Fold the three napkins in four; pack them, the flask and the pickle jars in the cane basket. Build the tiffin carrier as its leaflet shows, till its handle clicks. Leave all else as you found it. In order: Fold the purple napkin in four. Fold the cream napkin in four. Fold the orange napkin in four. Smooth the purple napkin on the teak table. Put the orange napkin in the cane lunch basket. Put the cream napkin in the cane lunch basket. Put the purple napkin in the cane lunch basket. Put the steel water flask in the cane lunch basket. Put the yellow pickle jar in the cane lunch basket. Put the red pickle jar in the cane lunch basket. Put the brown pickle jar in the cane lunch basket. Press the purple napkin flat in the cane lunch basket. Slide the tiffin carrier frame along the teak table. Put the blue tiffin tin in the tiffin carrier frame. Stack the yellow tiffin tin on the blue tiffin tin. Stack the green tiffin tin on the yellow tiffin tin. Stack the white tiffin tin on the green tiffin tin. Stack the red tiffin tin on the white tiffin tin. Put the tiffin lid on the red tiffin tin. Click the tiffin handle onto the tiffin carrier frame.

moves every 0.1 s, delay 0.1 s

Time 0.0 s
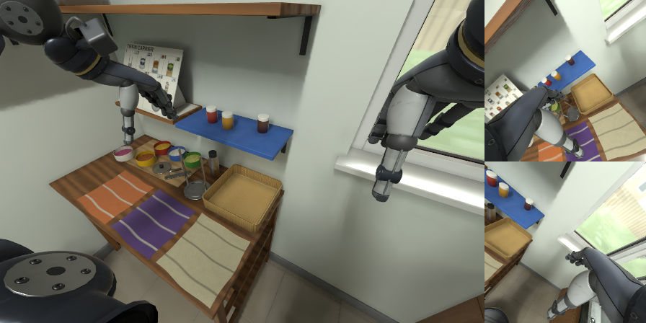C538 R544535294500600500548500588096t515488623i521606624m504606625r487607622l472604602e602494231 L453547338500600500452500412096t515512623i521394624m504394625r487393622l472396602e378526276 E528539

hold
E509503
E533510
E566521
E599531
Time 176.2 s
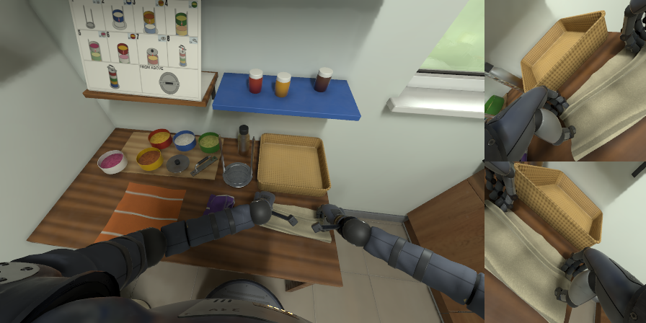C552 R579682316500600498505502600037t515521624i521573625m504573625r488573622l473575610e625595238 L526682328500600499467499406039t515478625i522424625m504425625r487427622l473425610e442623278 E508552

Ri500502500
Rm500505500 L500501501
hold
Ri500499500 Li499499501m499499501
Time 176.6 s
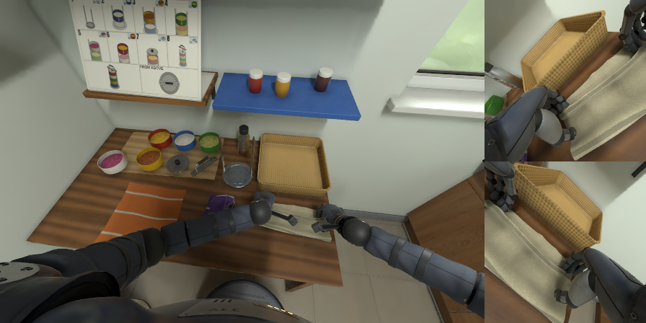C552 R579682316500600498505502600043t515519624i521576625m504577625r487576622l473577610e625595238 L526682328500600499467499406044t515481625i522423625m505422625r487424622l473422610e442623279 E508552

Rm500502501 Li499500501m499500501
Rm500501501
Lm500501501
R500501501m500500501 Li500501500m500501500
Lm500501500
Rm500500501 Li500501499m500501500
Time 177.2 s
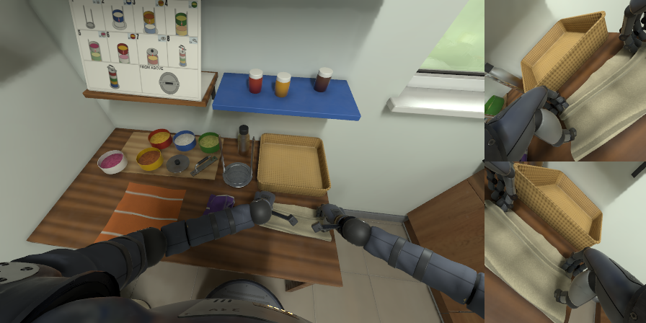C552 R579681316500600498505502600042t515519624i521575625m504576626r487576622l473577610e625595238 L526682328500600499467499406043t515482625i521424625m504423626r487424622l473422610e442623278 E508552

Lm500501500
Li500501499m500502500
Rm500500501
R500498499m501500500 L500498500
R500491499m501500500 L500491500
R500484500m500500499 L500483500i500500501
R500479501 L500479500
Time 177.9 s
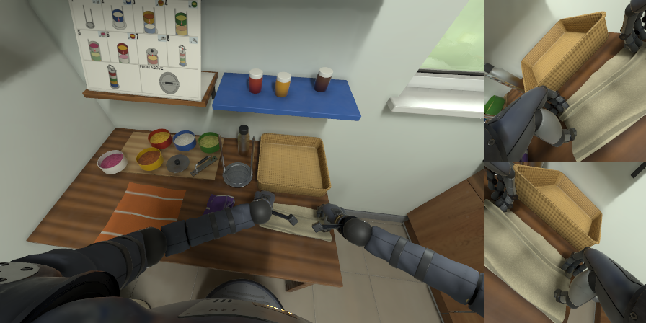C552 R579679315499600498505502600042t515519624i521575625m505576626r487576622l473577610e626593237 L526679328500600499467499406042t515482625i521425625m504425626r487424622l473422610e441623279 E508552

R500479500 L500479500m500499500
R499480500 L500480500
R500485500m500499500 L500485500
L500493500
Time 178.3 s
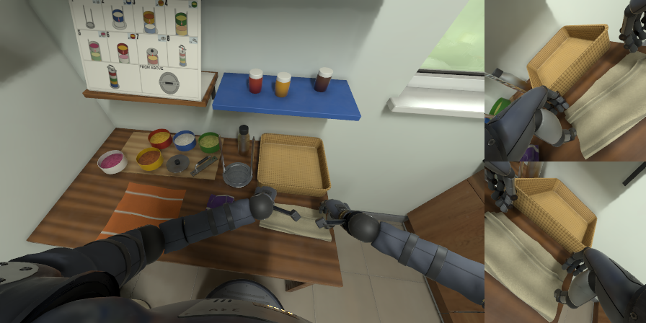C552 R579670316500600498505502600042t515519624i521575625m504576625r487576622l473577610e629589237 L526670328500600499467499406043t515482625i521425626m504424626r487424622l473422610e440622280 E508552

R500499500
L500500500
hold
R500500500500499500500 L499499499
R500500500500496500500 L496496497
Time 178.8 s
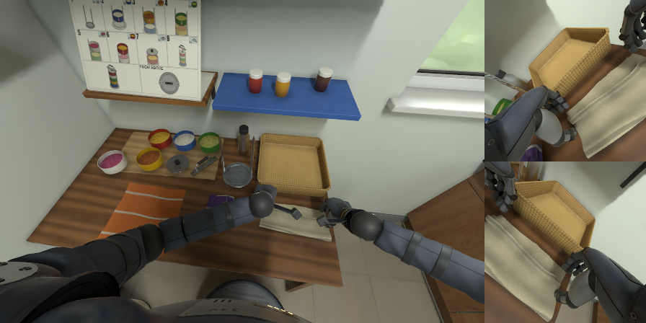C552 R579669316500600498504502600042t515519624i521575625m504575625r487576622l473577610e629589237 L526669328500600499467499406043t515482625i521425626m504424626r487424622l473422610e440622280 E508552

R499500500500492500500m500501500l500501500 L493494496
R499500500501490500500 L491492496
R499500500500490500500t500499500i500501500 L490492495
R499501499500489500500 L490492495
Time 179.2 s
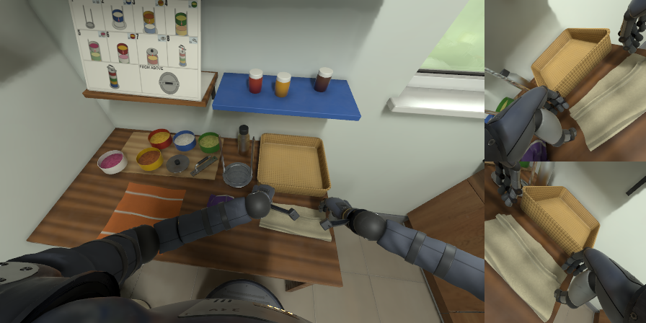C552 R578669316500600498491502600042t515518624i521575625m504576625r487576622l473578610e630587237 L522666326500600499467499406043t515482625i521425626m504424626r487424622l473422610e436622279 E508552

R498501500500488500500 L490491495e488497501
R499500500500488500500 L488490494
R499500500500487500500m500501500r500501500l500501500 L488490494
R498501499500487500500 L488490494
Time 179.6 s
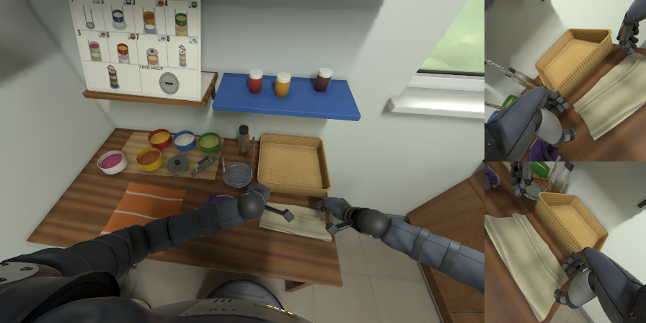C552 R578670316500600498473502596043t514518624i521576625m504576625r487576622l472578610e631584239 L517662324500600499467499406043t515482625i521425626m504424626r487424622l473422610e431621279 E508552

R498500500500486500500t501499500 L488489493
R499500500500486500500 L487489493
R498501500500486500500i500501500r500501500 L487489494
R498501499500485500500t500499500 L486489494
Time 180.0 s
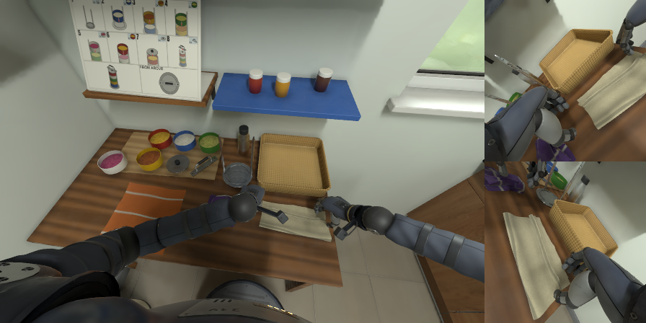C552 R577670316501600499453502588045t515517624i521576625m504577625r487577622l472579610e632580242 L512657321500600499467499406043t515482625i521425626m504424626r487424622l473422610e426621278 E508552

R498500499500485500500m500501500l500501500e502485515 L485491493
R499500499500485500500 L483493493
R499501500500484500500t500499500i500501500 L482495494
R498501500500484500500 L482496494
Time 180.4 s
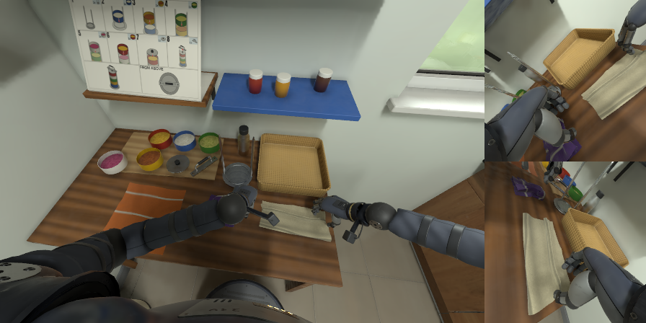C552 R577671315501600499434502575046t515516624i521577625m504578625r487578622l472580610e632574249 L505654318500600499467499406043t515482625i521425626m504424626r487424622l473422610e419619276 E508552

R498500500500485500500r500501500l500501500 L482496495501500500500
R499501500500485500500 L482496495
R498501500500485500500t500499500m500501500 L483496494e481493497
R498500499500485500500 L483496494
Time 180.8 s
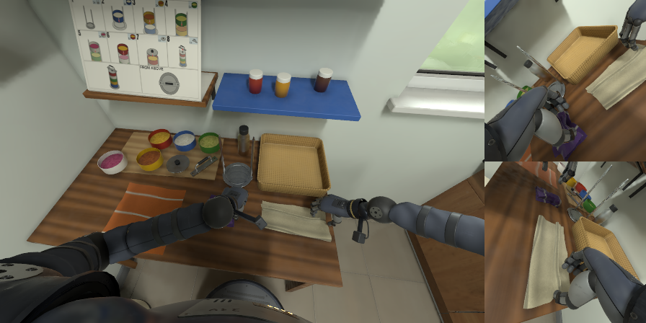C552 R576671316502600500419502558047t515516624i521578625m504578625r487578622l472581610e632572254 L497652316500600500467500406043t515482625i521425626m504424626r487424622l473422610e411617273 E508552

R498500499500485500500 L483496494
R498500500500486501500 L483496494
R498500500500486501500i500501500r500501500l500501500 L484496494
R498501499500487500500 L484496495
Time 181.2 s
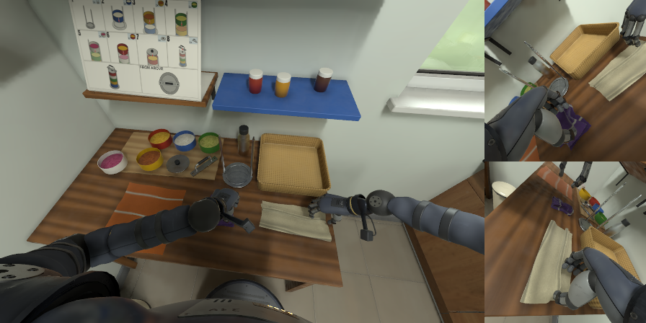C552 R575671315501600500409501542048t515515624i521578625m504579625r487579622l472581610e631574254 L491651313500600500467500406043t515482625i521425626m504424626r487424622l473422610e405615272 E508552

R498501500500487500500t500499500m500501500 L485497496
R499500500500488500500 L486497495
R499504499500490500500 L487497495
R499511500500493500500 L487496496
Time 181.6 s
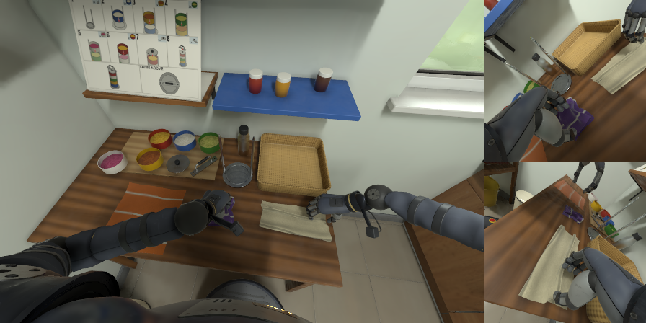C552 R575672315501600500403501523049t515515624i521579625m504579625r487579622l472581610e629578256 L484649311500600500467500406043t515482625i521425626m504424626r487424622l473422610e397610268 E508552

R500518500500496500500 L488497496
R501522500e492511507 L489498496501501500500
R500519500 L492498497
R500509500 L496499499500500500500
